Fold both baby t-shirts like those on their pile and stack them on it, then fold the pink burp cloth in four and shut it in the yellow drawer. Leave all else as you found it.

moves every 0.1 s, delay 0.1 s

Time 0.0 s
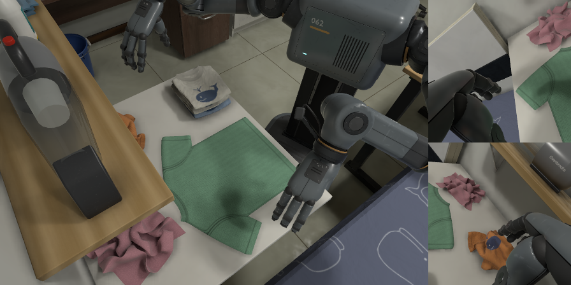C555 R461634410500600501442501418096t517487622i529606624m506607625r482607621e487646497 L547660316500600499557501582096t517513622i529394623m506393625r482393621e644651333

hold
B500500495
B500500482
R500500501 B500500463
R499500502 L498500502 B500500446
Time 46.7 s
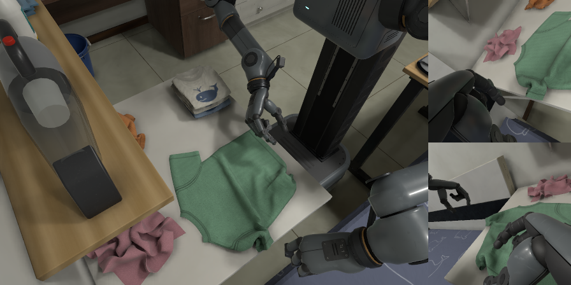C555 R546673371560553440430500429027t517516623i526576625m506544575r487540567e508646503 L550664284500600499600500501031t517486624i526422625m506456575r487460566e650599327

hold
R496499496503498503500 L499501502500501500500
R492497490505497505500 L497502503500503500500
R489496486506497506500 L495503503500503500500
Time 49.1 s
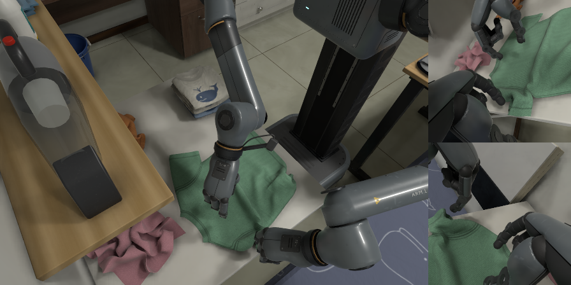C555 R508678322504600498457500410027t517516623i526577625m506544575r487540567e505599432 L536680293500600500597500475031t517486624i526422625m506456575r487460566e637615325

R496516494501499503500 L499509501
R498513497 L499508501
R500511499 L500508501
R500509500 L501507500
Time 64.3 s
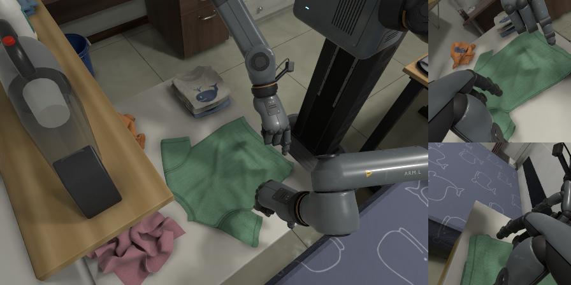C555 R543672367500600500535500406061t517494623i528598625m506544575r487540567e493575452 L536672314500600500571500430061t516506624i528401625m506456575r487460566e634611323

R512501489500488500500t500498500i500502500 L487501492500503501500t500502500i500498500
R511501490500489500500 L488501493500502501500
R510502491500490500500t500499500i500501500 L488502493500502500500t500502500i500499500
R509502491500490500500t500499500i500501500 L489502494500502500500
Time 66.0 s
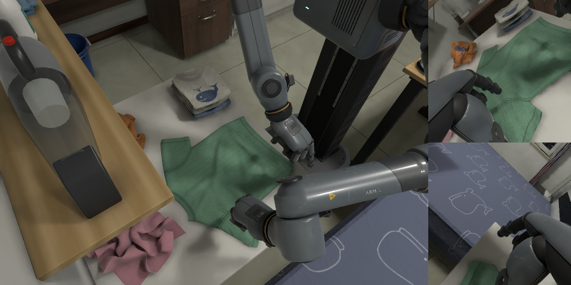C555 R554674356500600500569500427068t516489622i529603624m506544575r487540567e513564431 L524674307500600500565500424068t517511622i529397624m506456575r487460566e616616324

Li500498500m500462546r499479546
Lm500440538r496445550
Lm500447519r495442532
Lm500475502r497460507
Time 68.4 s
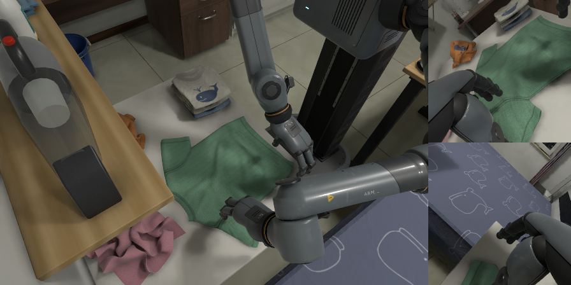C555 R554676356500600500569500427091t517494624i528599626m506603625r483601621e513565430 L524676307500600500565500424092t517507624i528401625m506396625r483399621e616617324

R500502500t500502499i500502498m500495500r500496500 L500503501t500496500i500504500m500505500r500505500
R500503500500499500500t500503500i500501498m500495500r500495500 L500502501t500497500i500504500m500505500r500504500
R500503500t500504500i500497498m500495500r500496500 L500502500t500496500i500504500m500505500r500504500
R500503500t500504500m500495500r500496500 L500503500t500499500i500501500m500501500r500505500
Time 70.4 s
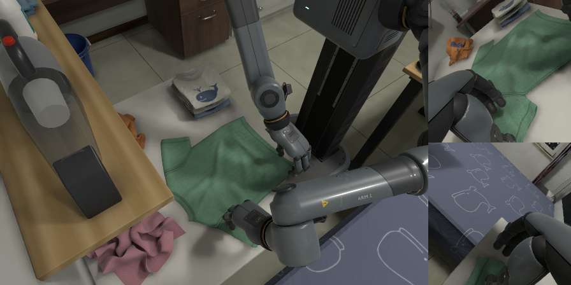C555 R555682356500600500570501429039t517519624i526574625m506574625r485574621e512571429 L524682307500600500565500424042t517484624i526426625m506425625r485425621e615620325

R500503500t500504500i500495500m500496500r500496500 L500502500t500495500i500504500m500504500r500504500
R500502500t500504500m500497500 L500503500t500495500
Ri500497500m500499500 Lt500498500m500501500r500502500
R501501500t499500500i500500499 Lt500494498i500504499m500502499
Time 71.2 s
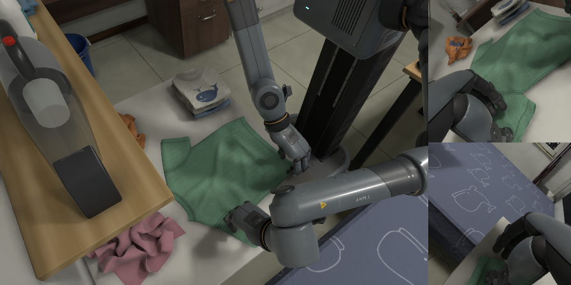C555 R555683356500600500570501429027t517525624i525568624m506568625r485569621e511572429 L524683307500600500565500424027t517475624i525432625m506431624r485431621e614620325

R500503500 L500502500
R499504500 L500504500
R499505500 L499506500
R499506500 L499506500
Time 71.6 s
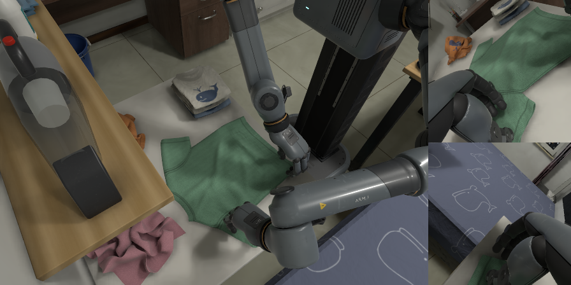C555 R555684356500600500570501429026t517525624i525568625m506568624r485569621e511573429 L524684307500600500565500424028t517475624i526431625m506431625r485431621e614620325

R499507500 L499506500e498499500
R499507500 L499506500
R499506501 L499506499
R500505501 L499506500
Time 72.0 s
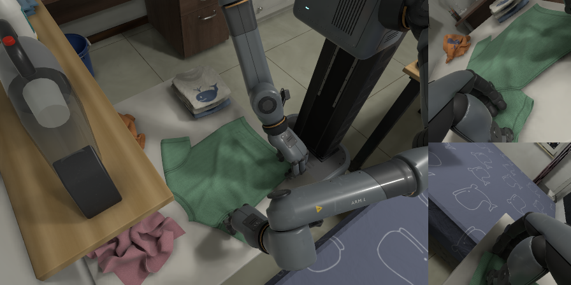C555 R554687356500600500570501429026t517525624i525568625m506568624r485569621e510576429 L523686307500600500565500424028t517475624i526431625m506431625r485431621e613621326

R500505500 L499505500
Lm500499500
hold
R500503500500500499500 L500504499500500500500
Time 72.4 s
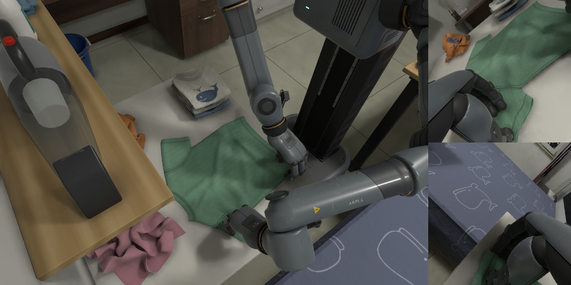C555 R554688356499600500570501429026t517525624i525568625m506568624r485569621e510577428 L523688307500600500565500424028t517476624i526431625m506432624r485431621e612621326

hold
Rt500501500i500499500m500499500 Lt500498499i500501500r500501500
R499504501t501503500r501494500 L500504500t500496499r500505500
R498504501t501508498i500496499m500498499 L499504501t500491498i500504499m500502499
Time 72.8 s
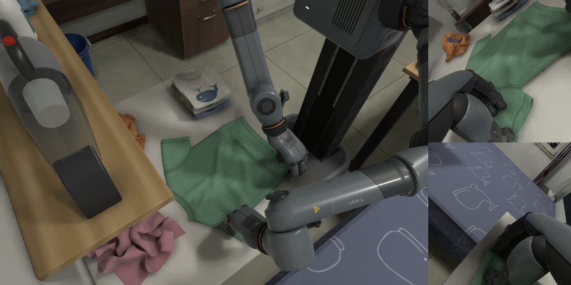C555 R554688356500600500570500429026t516525624i525568625m506568624r485569621e510577429 L523688307500600500565500424028t517476624i526431625m506431624r485431621e612621326

R498504502t501513497i499493498m500497499 Lt501488497i500506498m500503499
R498505502t501512497m500497499r500498500 L499504501t501489498
L499503502i500504499m500502500r500501500
R499503501t501504499i500498500m500498500r500498500 L499503502i500502500r500501500
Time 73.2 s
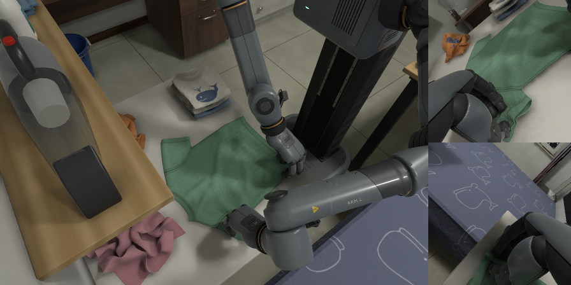C555 R553689357500600500570500428011t517536621i525562623m506565623r486563621e509578429 L522688307500600500565500424012t518464621i525436623m506434623r486436621e612622326

R498503502i500498500m500498500 L499502501t500497499i500502500m500501500r500502500
R498503503t500502500i500498500m500498500r500498500 L499502502i500502500m500501500r500503500
R498503503500500500500t500502500i500498500m500498500 L498502502i500502500
R498503502i500498500r500498500 L498502502t500498500m500501501
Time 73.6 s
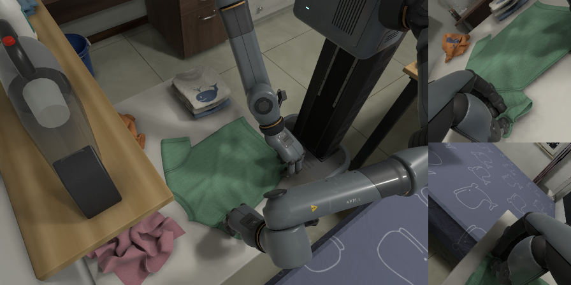C555 R553689357500600500570500429005t518540620i525560623m506563623r486561621e508578430 L522688308500600500565500424007t518461620i525439623m506436623r486437621e612622326

Rt500501500m500498500r500498500 Lr500501500
Rt500501500i500498499r500498500 Lt500498500i500501501m500501501r500501500
R499502501m500498500 Lt500498500r500502500
Rt500502500i500498500r500499500 L500502501t500497499i500502500m500501500r500502500
R499503501 Lm500502500r500502500
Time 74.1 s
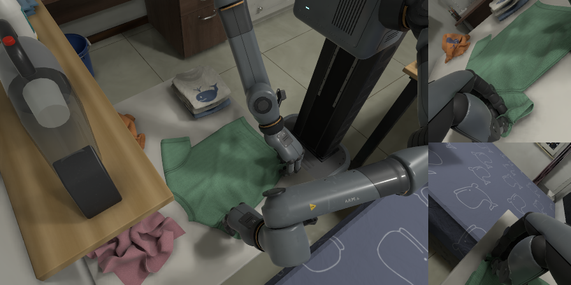C555 R553689358500600500570500429001t518542620i525558623m506560623r486558621e508578430 L521688309500600500565500424002t518459621i525442623m506439623r486440621e611622326

Rr500499500 Lt500497499i500502499r500502500
Rt500502500i500497499m500498500r500499500
R499503501r500499500 Li500502500
Rr500499500
Rt500503499i500496499m500498500r500499500
Rr500499500 L500503500t500496499m500501500
Li500502499r500501500
Rm500498500r500499500
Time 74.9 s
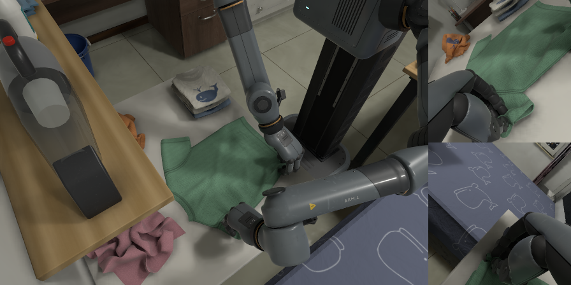C555 R552689358500600500570500429000t517542621i524558623m506558623r487556621e508578431 L521688309500600500565500424000t517458621i524443623m506441623r487443621e612622326

Lm500501500
hold
Rt501504499
R499502500 L500501500
R499501500i500496499 L500498500
R499500501500500499500i500495499m500498499r500499500 L499495501i500503500
R499498501499500499500 L499492501
R499496501498500499500t500505499 L499491502t501496499m500501500
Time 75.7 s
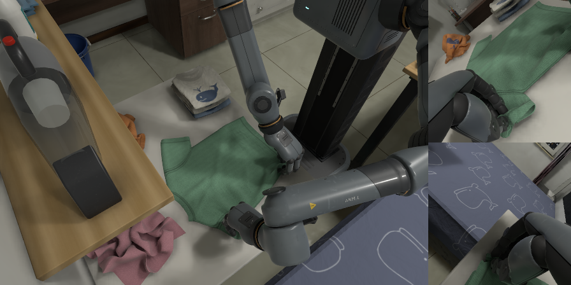C555 R552689358500600500570500429000t518542621i524557624m506558624r487555621e507578431 L521687309500600500565500424000t517458621i524442623m506441623r487444621e612622326

R500495501498500498500m500498499 L498490503t501495499m500502500r500501500
R500495500 L498489504i500504499
R500494500498500498500i500494498m500497499r500499500 L497488504r500501500
R500494500497500497500t501505498 L497488505t501494498i500505498m500502499r500501500
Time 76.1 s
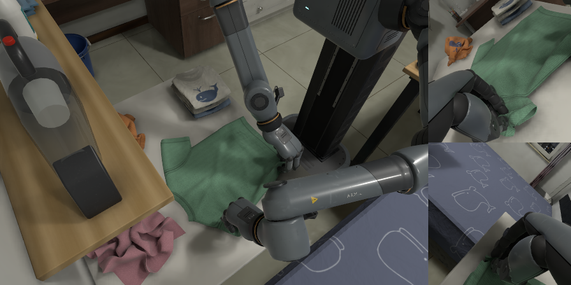C555 R552687358502600497570496429000t517542621i524557624m506558623r487554621e505579433 L520683310500600500565500424000t517458621i524442624m506442623r487444621e613620325

R499495501497500497500m500497500 L496487506r500502500
R499495501497500497500t501506498 L494486507m500502500
R499494501496500496500 L492485509
R499494502495500495500m500497499r500499500 L491485511
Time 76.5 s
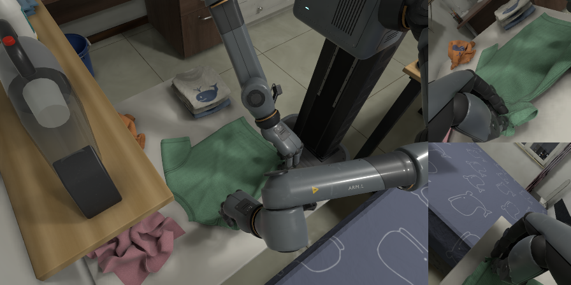C555 R552685358507600493570490429000t517542621i524557624m506557624r487553621e501581438 L518678312500600500565500424000t517457621i524442624m506443623r487446621e613618325

R498495502495500495500 L489486514
R497496503495500494500 L487487515
R497497503494500494500 L487490516e493496500
R497498503494500494500 L487495515e491496500
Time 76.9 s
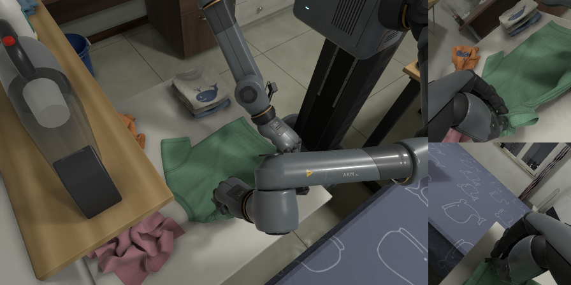C555 R552683359513598487569482430000t517542622i524557624m506557624r487553621e495587445 L514672317500600500565500424000t517457621i524442624m506443624r487446621e611617325

R497499504494500494500 L487499516499500499500
R496500504494500494500 L487502516497500497500
R496501504494500494500 L488503516495500496500
R496500504494500495500 L488504515494500496500
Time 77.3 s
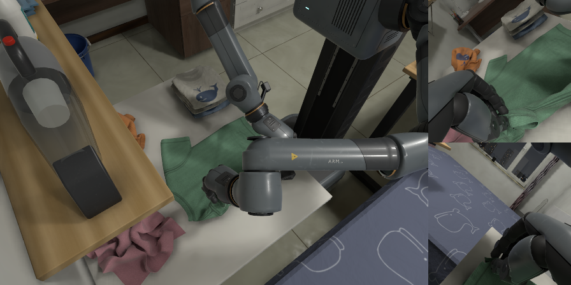C555 R550682360523595477566468432000t517542622i524557624m506557624r487552621e491596453 L508671325502600498565497424000t517457621i524442624m506443624r487446621e606616325

R496500504495500495500 L489505513494500496500
R497500504496500495500 L490505512495501496500
R496501504496500496500 L491506511496500496500
R497502503496500497500 L492507510496500497500
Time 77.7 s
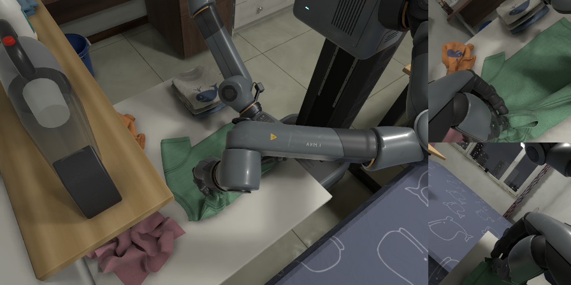C555 R549682362530591470564458435000t517542621i524557624m506557624r487552621e489602459 L503672330509599490564486424000t517457621i524442624m506443624r487446621e600616327

R497502503496500497500 L493508508497500498500
R498501503497500497500 L494509507497500498500
R499502502498500497500 L495509506497500498500
R499502502498500498500 L496509506497500498500
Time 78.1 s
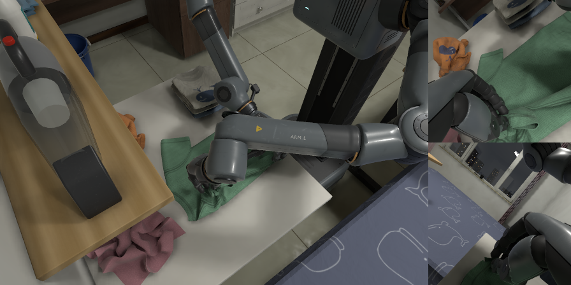C555 R548682363534588465561452438000t517542621i524557624m506557624r487552621e488606463 L500676334513598485564480425000t517457621i524442624m506444624r487446621e595617329

R499502502498500498500 L496508505498500498500
R499501502498500498500 L497507504498500498500
R498501501 L498507503
R499502501499500499500 L498505502499500499500
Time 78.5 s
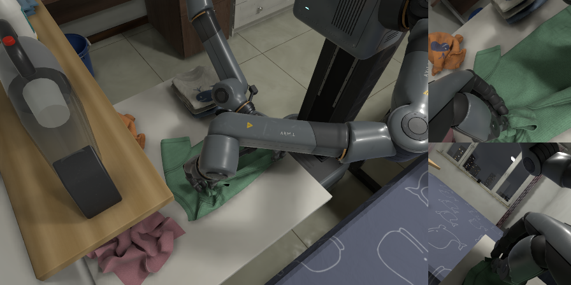C555 R547683364537585463560448439000t517542621i524557624m506557624r487552621e488609465 L499679336516597481563475426000t517457621i524442624m506444624r487446621e592618330

R500501500 L499502501
hold
hold
hold
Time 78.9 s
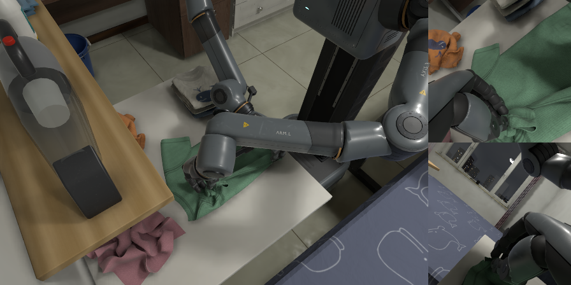C555 R547684364538585462559447440000t517542621i524557624m506557624r487552621e488609465 L498681336517597480563474426000t517457621i524442624m506444624r487446621e591618331

L500501500502500502500
R500501500500500501500 L500503501503500503500
R500501500501500501500 L500503501504500504500
R500501501501500501500t501505498 L500503501505500504500
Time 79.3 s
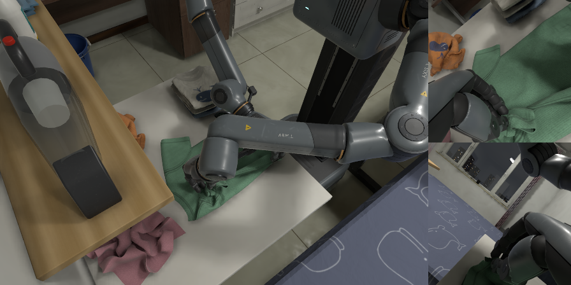C555 R547684364537585462560447440000t517542621i524557624m506557624r487552621e488609465 L498681337514598483563478426000t517457621i524442624m506444624r487446621e592619331

R500501501502500501500t501503499i500496499m500498499r500501500 L500503500504500504500
R499501501502500502500t500497501i500499500m500501500r500504500 L499504500504500503500
R499501501502500502500t500493502i500502500m500502500r499506500 L499504501504500503500
R499501501502500503500t500491502i500504500m500504500r499507500 L500503501504500503500
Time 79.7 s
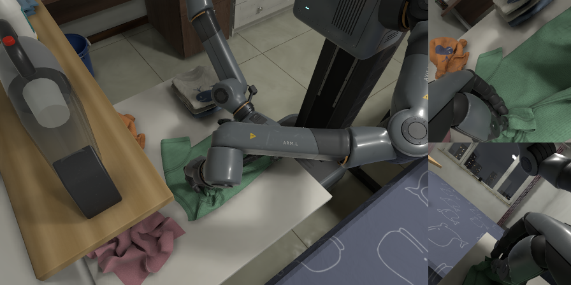C555 R547684364535587464561450438000t517541622i524557624m506557624r487555621e488608464 L498683337509599490564486424000t517457621i524442624m506444624r487446621e594621331

R500500502503500503500 L500503501504500504500
R500500502504500504500i500503500m500503500r500504500 L500504500504500503500
R498501502506500506500t500497500i500503500m500503500r500503500 L500504500504500503500
R498501503508500507500t500497500r500503500 L500503500504500503500
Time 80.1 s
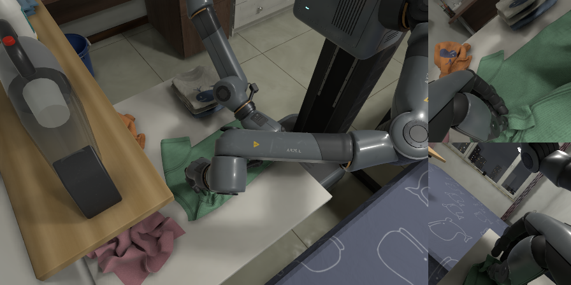C555 R546685365530590469563457436012t517533624i525561624m506561624r486561621e488605463 L497685337504600495564494424000t517457621i524442624m506444624r487446621e596623331

R498500503508500508500t500496500i500503501m500503501r500503500 L500503500503500503500
R499501503508500508500m500503500r500503500 L500503501502500502500
R499501503508500507500i500502500m500502500 L500502501501500501500
R498500503507500507500t500499500 Lt501495499i500505499
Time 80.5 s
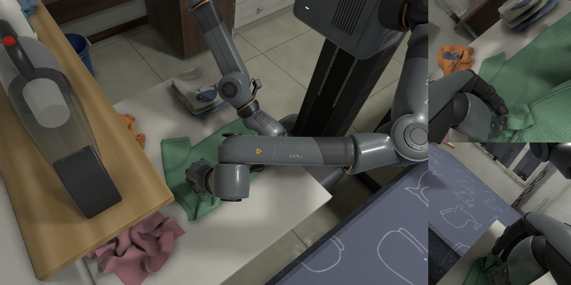C555 R545685367520596480567472432019t517529624i525564625m506565624r486565621e489595457 L497686338500600500565499424000t517457621i524442624m506443624r487446621e597625331

R498500503507500507500i500501500m500501500 Lt500497499i500504499
R498501503506500506500t500499500i500501500r500501500 Lm500500499
R498501503506500505500 Lt500501500i500502499m500499500r500498500
R498501503506500505500 Lt500506501i500499500m500497501r500495500
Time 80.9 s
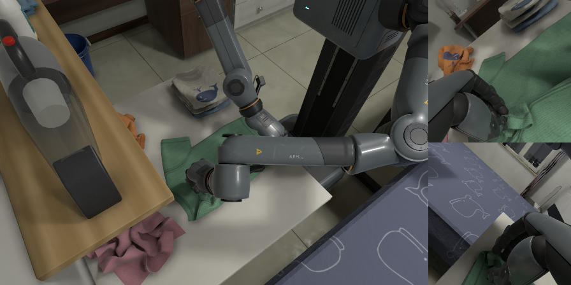C555 R544685368511599488569484429021t517528624i525565625m506566624r486566621e492586451 L497686338500600500565500424000t517458622i524442624m506443624r487446621e597625331

R498501503505500505500 Lt500512502i501494501m500494501r499492500
R497501503504500504500 Lt500510502i500496501m500496501
R497500503503500503500 Lt500512501i501494500m500494500r499492500
R497500503502500502500 Li500498500m500498500r500497500
